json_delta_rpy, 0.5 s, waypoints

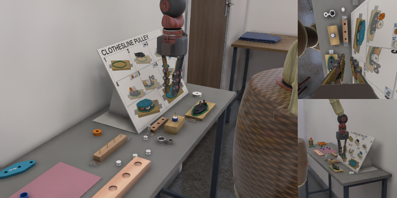R 472 75 881, -1 -1 -100, 92 38 -2, 18. Camera -269 751 1264, 73 -57 -39, -61 -79 0

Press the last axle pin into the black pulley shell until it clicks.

{"arm": {"position": {"x": -55.7, "y": 137.9, "z": -19.0}, "rotation": {"roll": 0.5, "pitch": -0.2, "yaw": 0.5}}}
